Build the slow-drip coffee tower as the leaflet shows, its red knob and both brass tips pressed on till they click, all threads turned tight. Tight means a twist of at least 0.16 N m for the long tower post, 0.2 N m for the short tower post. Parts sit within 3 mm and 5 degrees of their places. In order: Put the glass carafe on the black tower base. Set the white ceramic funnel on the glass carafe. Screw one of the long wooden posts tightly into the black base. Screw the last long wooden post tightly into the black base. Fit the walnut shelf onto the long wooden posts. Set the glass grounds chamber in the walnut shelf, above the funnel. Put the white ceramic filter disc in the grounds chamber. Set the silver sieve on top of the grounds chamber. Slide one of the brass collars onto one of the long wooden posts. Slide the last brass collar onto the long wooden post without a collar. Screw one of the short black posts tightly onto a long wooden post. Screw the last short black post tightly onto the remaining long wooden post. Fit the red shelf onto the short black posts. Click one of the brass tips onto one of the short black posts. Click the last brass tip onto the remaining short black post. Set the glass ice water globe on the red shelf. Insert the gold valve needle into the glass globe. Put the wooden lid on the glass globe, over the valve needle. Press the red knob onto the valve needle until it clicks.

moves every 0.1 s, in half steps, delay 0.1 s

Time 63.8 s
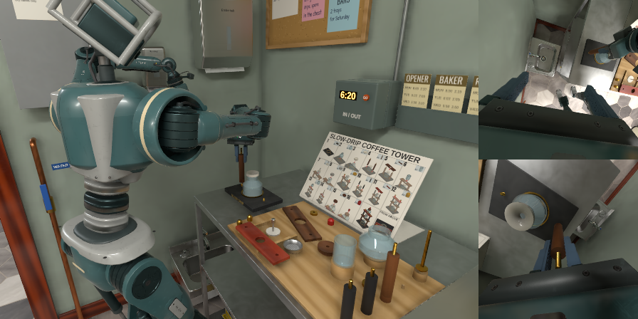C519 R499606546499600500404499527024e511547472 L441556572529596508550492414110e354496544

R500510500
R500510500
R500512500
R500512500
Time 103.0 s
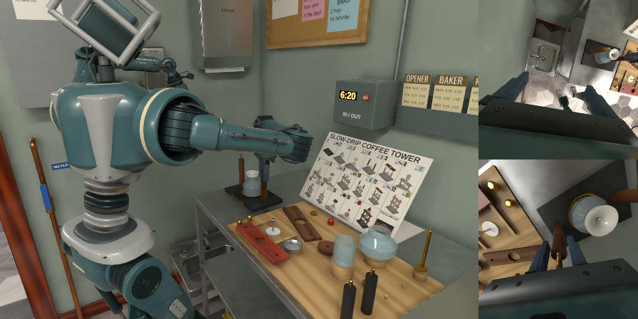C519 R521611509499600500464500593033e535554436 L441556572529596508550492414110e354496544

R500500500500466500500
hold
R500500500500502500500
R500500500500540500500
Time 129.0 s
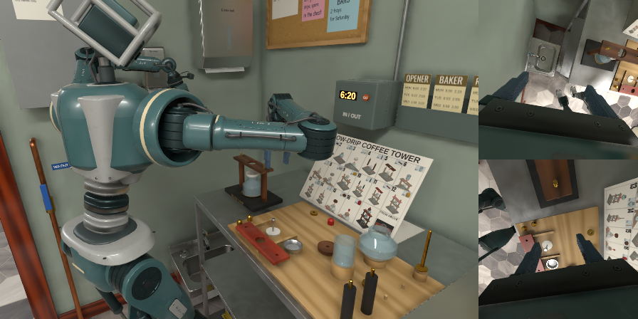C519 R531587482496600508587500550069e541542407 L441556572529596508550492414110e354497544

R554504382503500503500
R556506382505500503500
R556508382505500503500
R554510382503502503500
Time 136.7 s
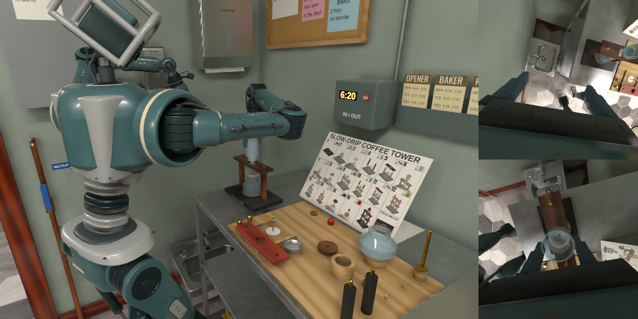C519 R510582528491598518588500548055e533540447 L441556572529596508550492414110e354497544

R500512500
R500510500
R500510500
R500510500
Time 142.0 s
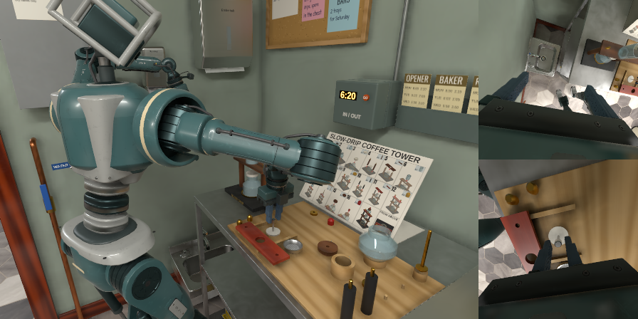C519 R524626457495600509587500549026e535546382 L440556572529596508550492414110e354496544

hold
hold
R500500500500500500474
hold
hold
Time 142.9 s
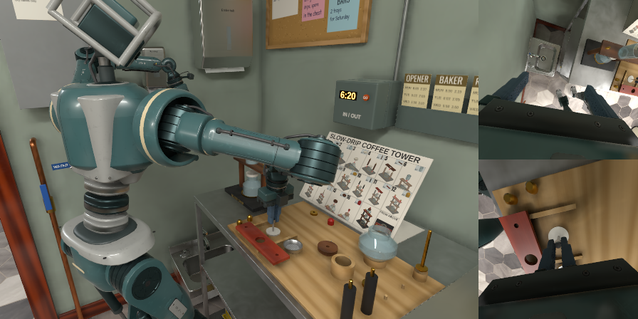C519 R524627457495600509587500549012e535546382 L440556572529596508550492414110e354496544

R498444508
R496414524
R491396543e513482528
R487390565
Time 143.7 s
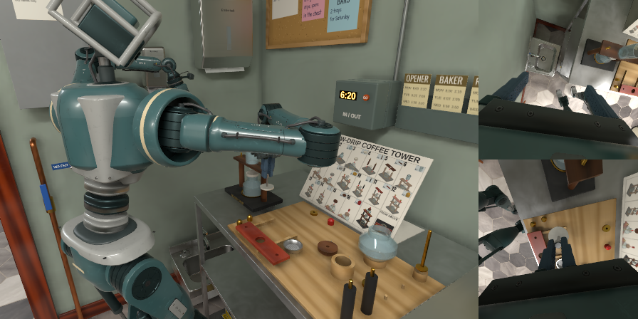C519 R520591478495600509587500549012e540542398 L441556572529596508550492414110e354496544

R479418604
R477424610
R479430612
R477438616
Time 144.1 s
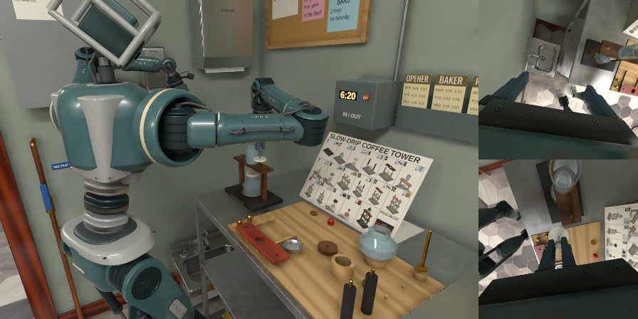C519 R516576497495600508587500549012e540538423 L441556572529596508550492414110e354496544

R477446616
R479466602
R482488582
R491512551
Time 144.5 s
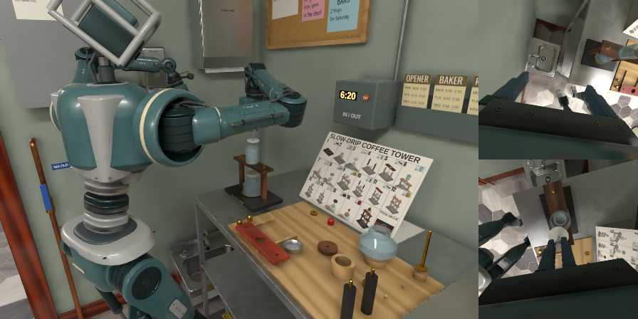C519 R511565523495600508587501549012e532532447 L440556572529596508550492414110e354496544

R498528522
R501530504
R502520501
R502510501
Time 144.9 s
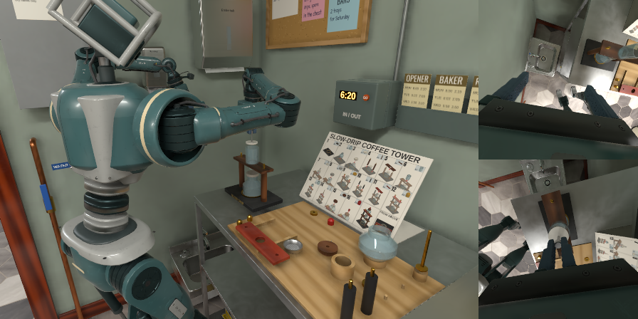C519 R510569528495600509587500549012e529533453 L441556572529596508550492414110e354496544

hold
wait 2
R500502500
R500508500502500501500
R500512500
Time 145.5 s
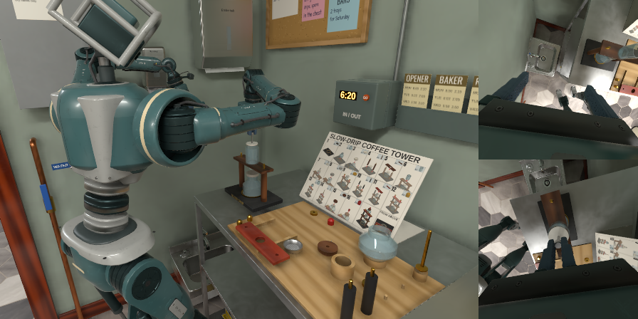C519 R510570528495599509587500549012e530533452 L440556572529596508550492414110e354496544

R500512500
R500510500
R500510500
R500512500
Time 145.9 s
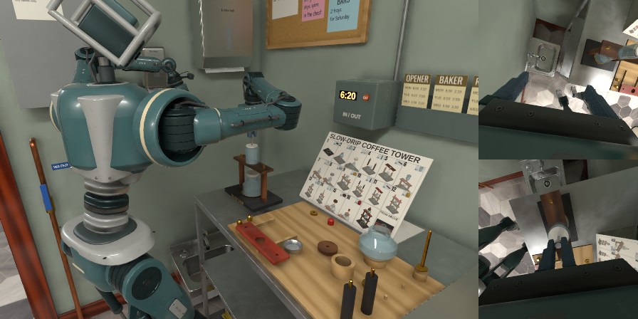C519 R510573528495599510587500549012e530535452 L440556572529596508550492414110e354496544

R502512501
R502512501
R500510500
R500512500
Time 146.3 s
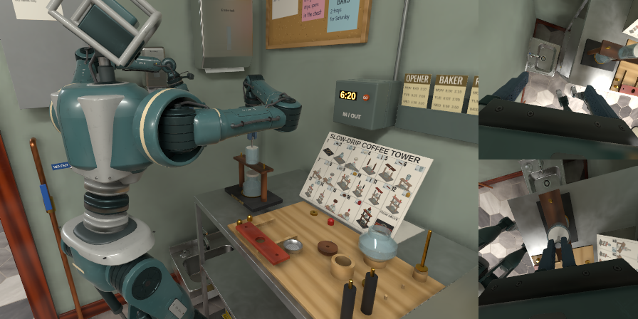C519 R510575528495599510587500549012e530536452 L440556572529596508550492414110e354496544

R500512500
R500512500
R500510500
R500510500
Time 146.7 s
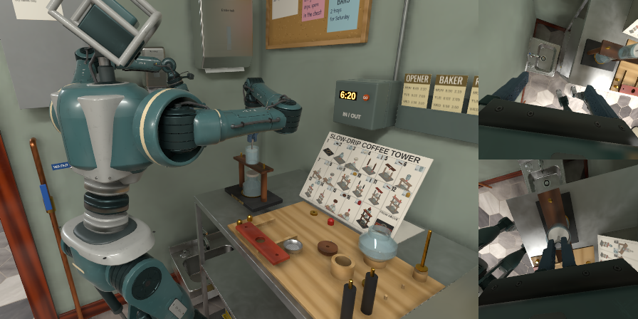C519 R510578528495599510587500549012e530537451 L440556572529596508550492414110e354496544

R500510500
R500512500
R500512500
R498512499
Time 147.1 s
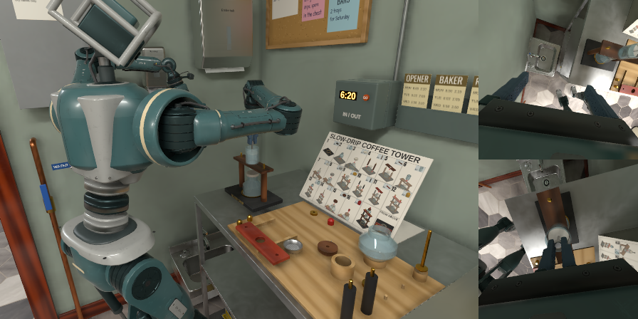C519 R511580528495599510587500549012e530538451 L440556572529596508550492414110e354496544

R500510500
R500510500
R500512500
R500512500
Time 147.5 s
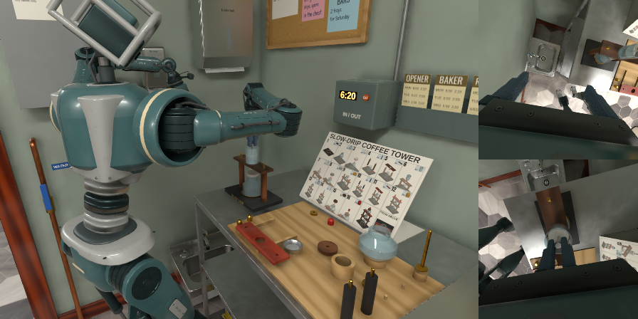C519 R510583528495599510587500549012e530540451 L440556572529596508550492414110e354496544

R500512500
R500510500
R500512500
R500512500
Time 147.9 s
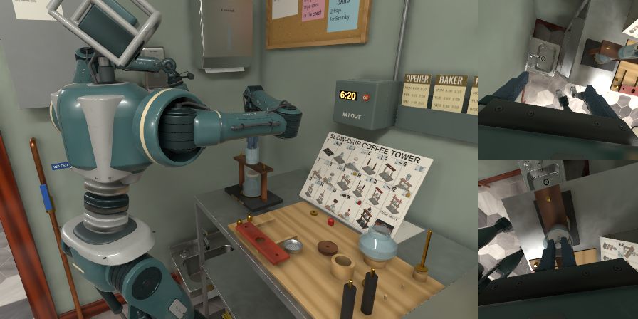C519 R510585528495599510587500549012e530541451 L440556572529596508550492414110e354496544

R500512500
R500510500
R500510500
R500510500
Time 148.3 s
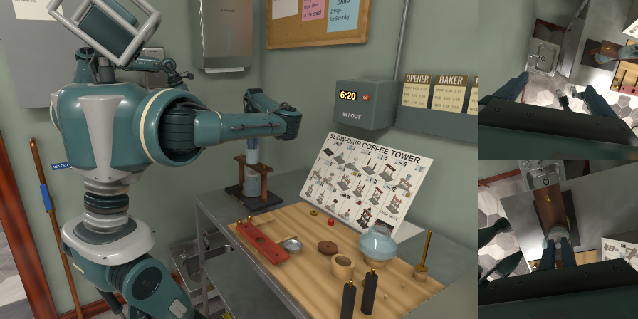C519 R510588528495599510587500549012e530542451 L440556572529596508550492414110e354496544

R500512500
R500510500
R500500500
hold
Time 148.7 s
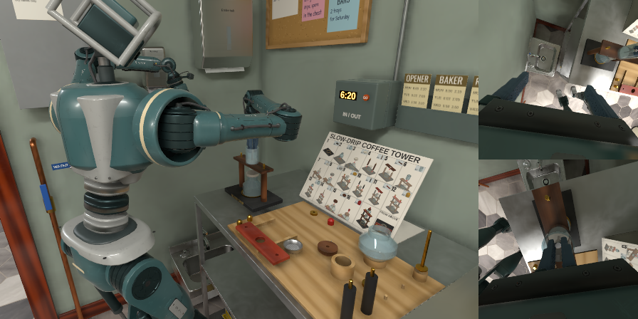C519 R510589528495599510587499549012e530542450 L440556572529596508550492414110e354496544

hold
hold
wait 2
R500500500500500500510
R500500500500500500508
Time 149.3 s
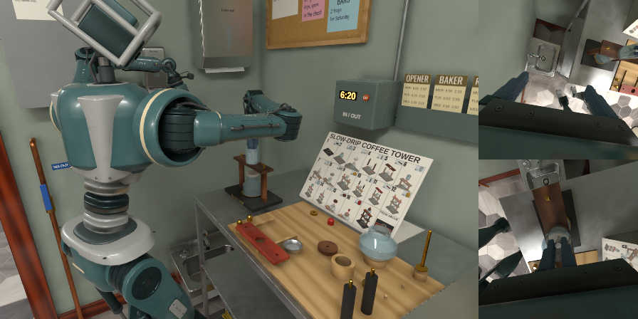C519 R510589528495599510587500549012e530542450 L440556572529596508550492414110e354496544

hold
hold
R500496500
R500474500
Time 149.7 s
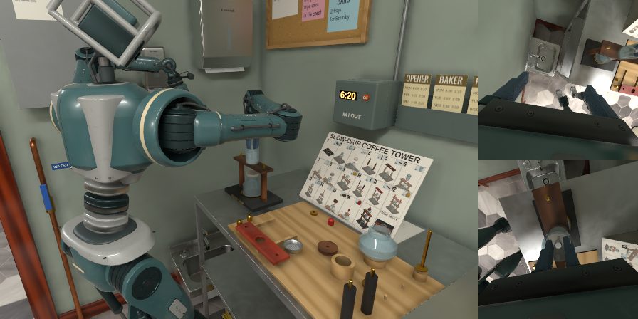C519 R510589528495599510587500549020e530542450 L440556572529596508550492414110e354496544

R501452496
R506446479499496502500
R512458454499492502510
R525482420502488501500
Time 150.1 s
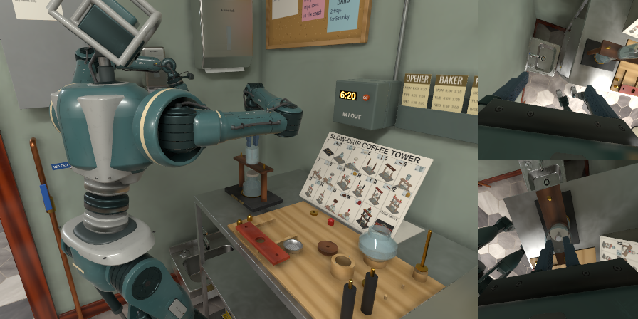C519 R511582527495599510587500549020e531539449 L440556572529596508550492414110e354496544

R533506391504482501515
R535528377503480503500
R535538375501480504512
R535546377501480504500
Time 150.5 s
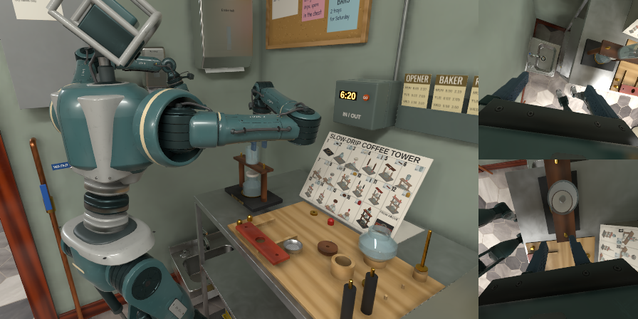C519 R516580509493599511582499558041e539541428 L441556572529596508550492414110e354497544

R535550377501480502511
R534554379501482502500
R534558381501482502507
R533560383501480502500
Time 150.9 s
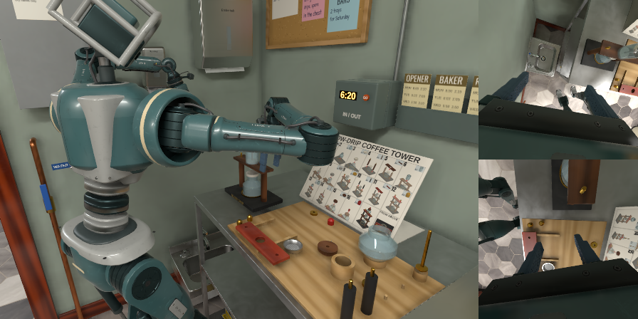C519 R524591480489599512571500570061e540543399 L440556572529596508550492414110e354497544

R533562385501482502500
R533566385501482502500
R532572388501482504500
R532574397501484502500
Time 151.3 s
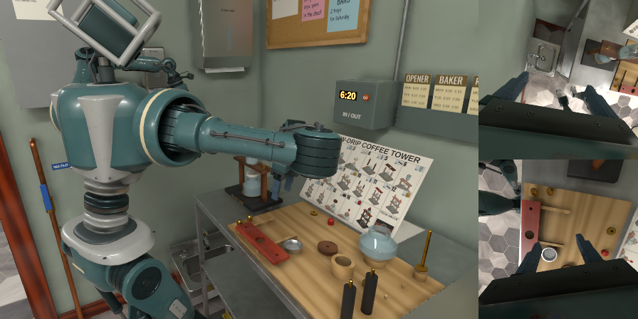C519 R531604455486598511561500579067e532539375 L440556572529596508550492414110e354497544

R528576408501486502500
R519568435501490502500
R509556465500494500500
R504536486
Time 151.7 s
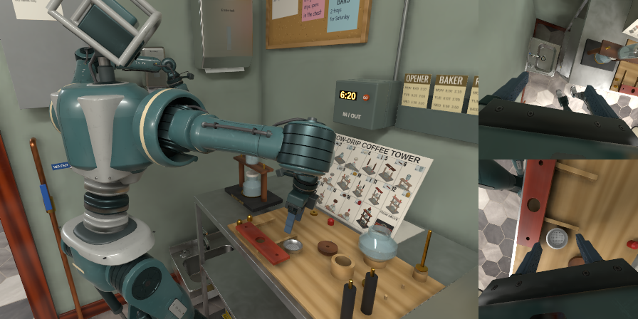C519 R536619436482598511553500585067e526534365 L440556572529596508550492414110e354497544

R501520498
R500510500
hold
hold
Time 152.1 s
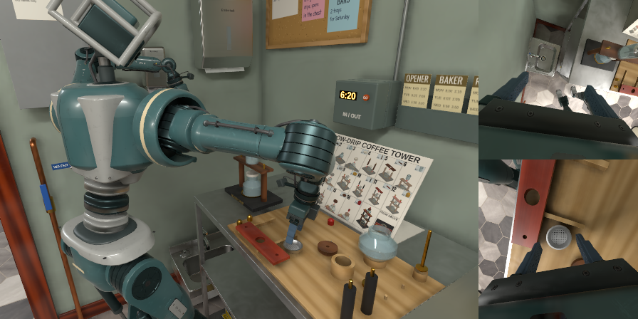C519 R537625434482598511552500585067e526535366 L440556572529596508550492414110e354496544

hold
R499514502
R497530503500498500500
R498534501
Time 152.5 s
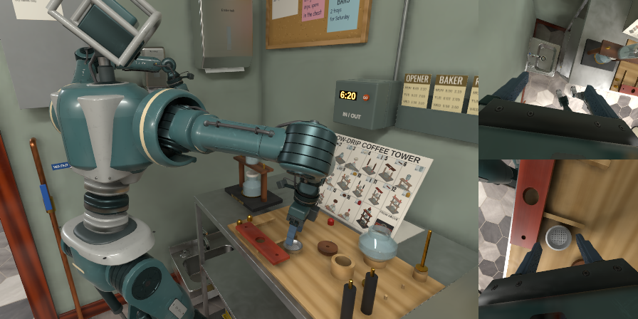C519 R537627434482598511552500586067e527535366 L440556572529596508550492414110e354496544

R500530500
R498526499
R500522500
R502516501
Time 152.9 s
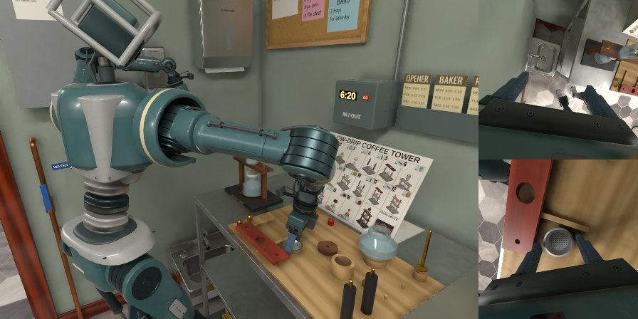C519 R536633434482598510551500586067e528538369 L440556572529596508550492414110e354496544

R500508500
hold
hold
R500500500500500500480
hold
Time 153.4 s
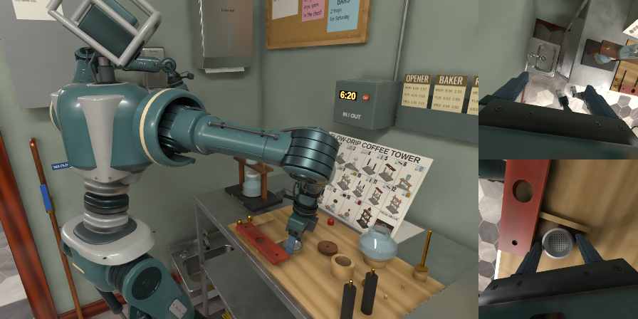C519 R537635434482598510551500586067e529539369 L440556572529596508550492414110e354496544

hold
hold
hold
hold
R499480504
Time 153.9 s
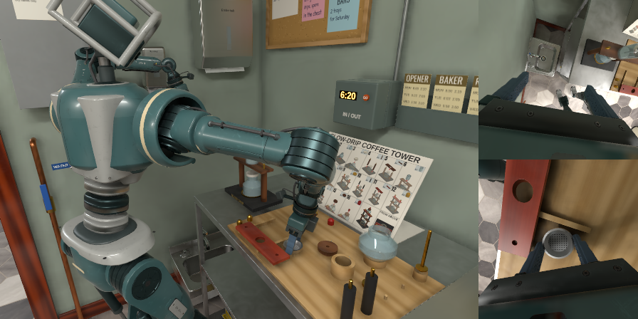C519 R537635434482598510551500586057e529539369 L440556572529596508550492414110e354496544

R497456512500502500500
R490434537500506500500
R482422561499510502500
R477418581499514502500
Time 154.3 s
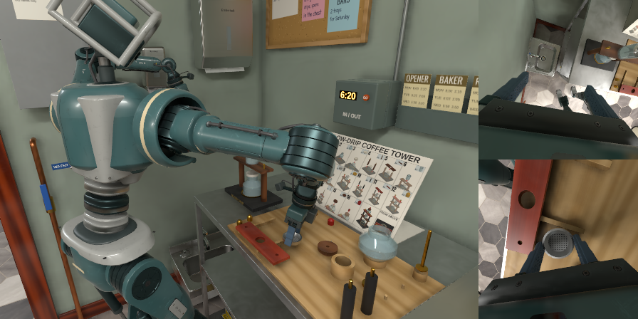C519 R536627438483598511553500585057e528537368 L440556572529596508550492414110e354496544

R474418590500514500500
R472418596500514500500e531518556
R472422598500516500500e533516571
R471424600500516500500e533514579
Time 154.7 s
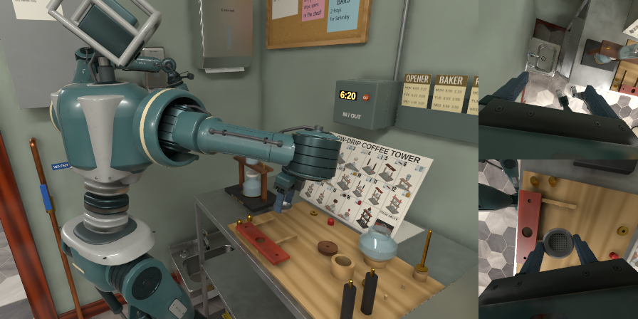C519 R530609456483598512561500579057e533540376 L440556572529596508550492414110e354496544

R471428602500516500500e531510593
R470428604500516500500
R470430604500518500500
R470432604500518500500
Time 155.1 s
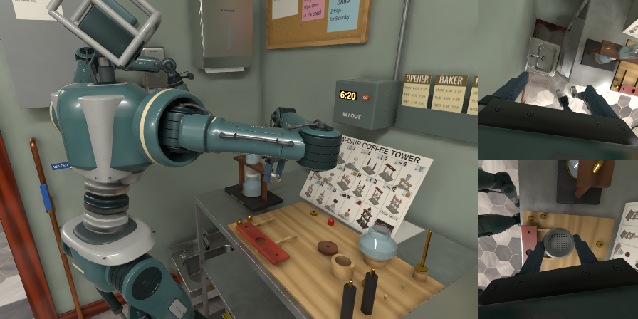C519 R524594478485598514570500571057e539543396 L441556572529596508550492414110e354497544

R470436606502516501500
R469438608502516501500
R469442610500518500500
R468448612501518498500
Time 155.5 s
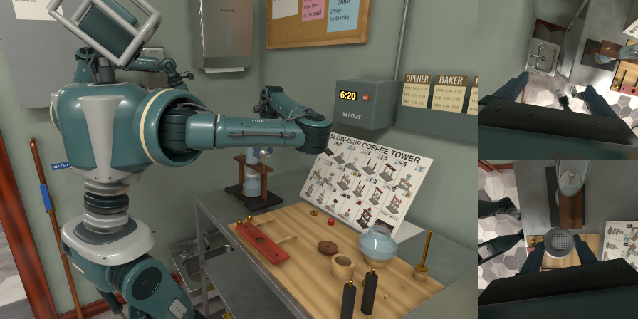C519 R518580500487598516579501562057e541541420 L441556572529596508550492414110e354497544

R469460610501518498500
R473480592502516501500
R482504570502512501500
R492526539
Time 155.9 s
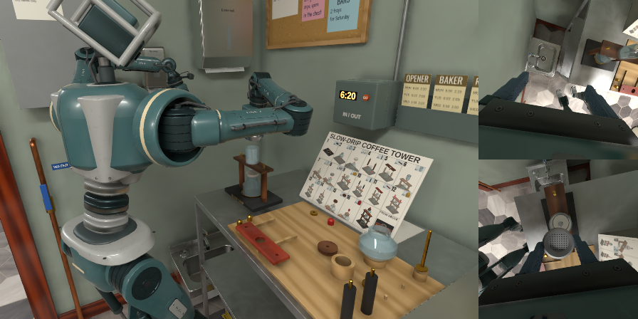C519 R512571523489598517586501551057e534536443 L440556572529596508550492414110e354497544

R496536515
R499530504
R500518500
R500510500
